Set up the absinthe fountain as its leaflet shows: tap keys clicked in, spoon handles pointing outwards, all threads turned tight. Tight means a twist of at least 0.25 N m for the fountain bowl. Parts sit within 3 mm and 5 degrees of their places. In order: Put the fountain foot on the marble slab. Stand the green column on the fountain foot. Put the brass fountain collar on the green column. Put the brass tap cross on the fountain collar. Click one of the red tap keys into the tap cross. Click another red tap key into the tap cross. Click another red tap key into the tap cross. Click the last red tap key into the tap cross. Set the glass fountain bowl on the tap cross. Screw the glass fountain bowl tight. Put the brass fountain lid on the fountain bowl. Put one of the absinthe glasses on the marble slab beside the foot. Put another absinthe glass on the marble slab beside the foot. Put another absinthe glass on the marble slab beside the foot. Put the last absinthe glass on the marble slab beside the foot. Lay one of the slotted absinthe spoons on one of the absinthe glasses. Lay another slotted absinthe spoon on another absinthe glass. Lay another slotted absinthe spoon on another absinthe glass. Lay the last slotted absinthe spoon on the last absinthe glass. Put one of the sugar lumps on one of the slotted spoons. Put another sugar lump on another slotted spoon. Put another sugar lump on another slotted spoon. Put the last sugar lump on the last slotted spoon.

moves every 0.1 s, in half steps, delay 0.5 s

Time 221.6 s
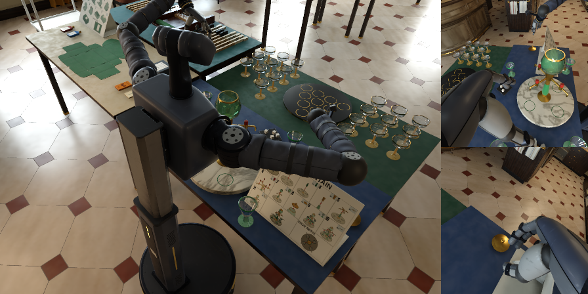C543 R618725470511598514578500437032t514523625i524570625m506570626r490540566l479539560e590658401 L471662601488587452403500524096t515510623i524396625m506396625r490460566l479461559e401648583

R554602458495536509500e504556556
R545586465497530508500
R533562474499522506500
R517532486500512502500
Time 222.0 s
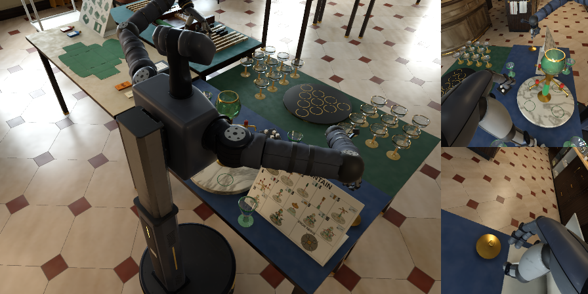C543 R632746459507600504551500414032t514523625i524570625m506570626r490540566l479539560e592664409 L471662601488587452403500524096t515510623i524396625m506396625r490460566l479461559e401648583

hold
R500498500
hold
R500502500
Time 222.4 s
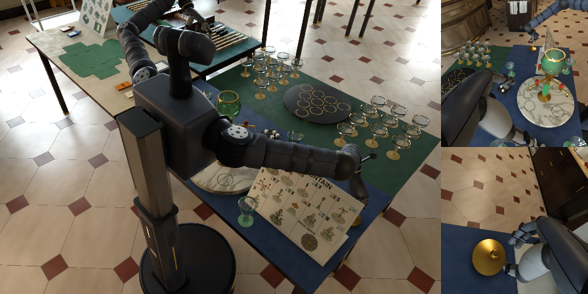C543 R643767450499600500526500403032t514523625i524570625m506570626r490540566l479539560e593677422 L472662601488587452403500524096t515510623i524396625m506396625r490460566l479461559e401648583

R502514502
R502528502
R500540502
R500546502500500498500
